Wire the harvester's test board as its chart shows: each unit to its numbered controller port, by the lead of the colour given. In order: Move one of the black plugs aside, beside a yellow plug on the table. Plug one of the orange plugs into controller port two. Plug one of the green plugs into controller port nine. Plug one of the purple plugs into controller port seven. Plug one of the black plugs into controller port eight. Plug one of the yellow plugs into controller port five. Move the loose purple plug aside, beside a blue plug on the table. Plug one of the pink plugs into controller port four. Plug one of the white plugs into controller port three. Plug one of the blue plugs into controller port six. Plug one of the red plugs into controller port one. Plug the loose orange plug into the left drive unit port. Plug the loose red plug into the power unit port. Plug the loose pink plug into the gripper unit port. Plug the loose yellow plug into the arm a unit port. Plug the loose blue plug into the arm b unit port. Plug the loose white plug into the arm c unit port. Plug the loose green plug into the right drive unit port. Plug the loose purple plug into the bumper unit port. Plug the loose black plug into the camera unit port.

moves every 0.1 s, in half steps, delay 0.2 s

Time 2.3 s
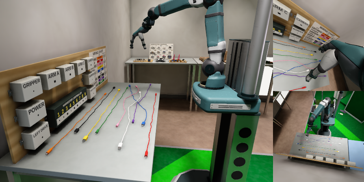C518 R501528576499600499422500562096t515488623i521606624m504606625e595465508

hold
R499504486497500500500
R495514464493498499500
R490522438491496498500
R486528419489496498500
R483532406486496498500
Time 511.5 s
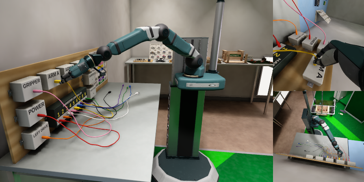C518 R412556462415550515483499401000t516541625i518556627m506545563e533504527

Rt501513495i500485494m500500499
R503500497t502512496i500487495
Rt502513496i500485495
Rt503516495i502484494
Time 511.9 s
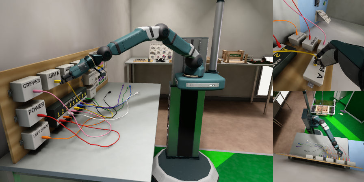C518 R412557462415550514483499401000t513540625i517555626m506545563e533504527

R502498501t503517494
R500500503t503511496i502490496m500500502
R500500503t502499498i500501498m500499507
R500500503t502490499i499510499m500499507
R502500501t502489499i499509499m500499509
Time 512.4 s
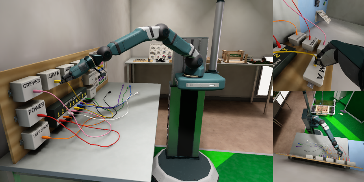C518 R413557462415550514483499401000t513540625i516556626m506545563e533504527

R508496499t501490500i499509500
R517490499500498500500t500496500i499503500m500499504
R531482498m500500502
R547474501500496500500t500495500i500505500
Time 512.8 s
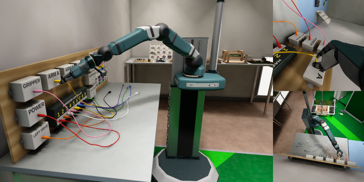C518 R414556462415550514483499401010t515529624i515565625m506544573e533503527

R565470517
R579468537500500497500
R585472555
R583478566500502494500
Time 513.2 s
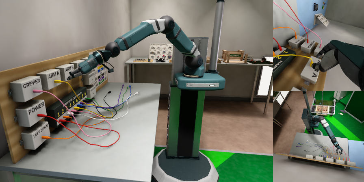C518 R428550465414550512485499401017t515525624i515569625m506544574e544489532

R576486577500506494500
R566494586500508494500
R554506594501510496500
R540518601501512496500
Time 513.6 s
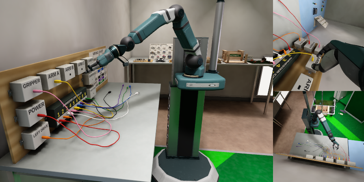C518 R443547478416552514483499401018t515524624i515570625m506544574e555478540

R526526604501514496500
R516532607500516497500
R510536607500518497500
R510536607500518497500
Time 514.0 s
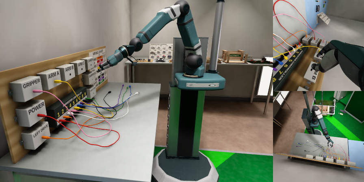C518 R451551499418554521474499403018t515524624i515570625m506544574e565471549

R510534607500518497500
R512534608500520497500
R512536608500520497500
R513536607500520497500
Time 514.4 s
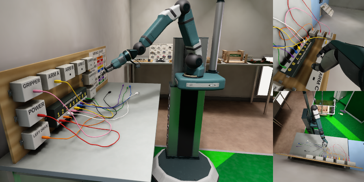C518 R455558521423555531462499408018t515524624i515570625m506544574e567470554

R512534605500520497500
R510534607500522497500
R512534608500522497500
R513534607501522498500
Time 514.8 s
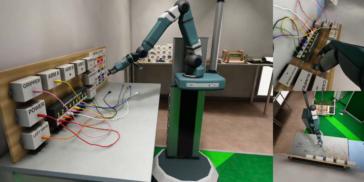C518 R458566543429557542449499414018t515524624i515570625m506544574e567469558

R513534607500524500500
R512536608498524499500
R512536608500524497500
R512534608500524497500
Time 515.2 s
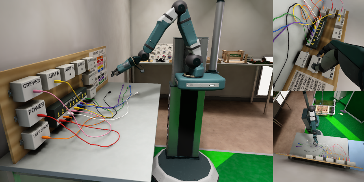C518 R462575568439558554433499425018t515524624i515570625m506544574e564470564

R514534610498524499500
R513534607500524500500
R513536607501524498500
R512534603500522497500
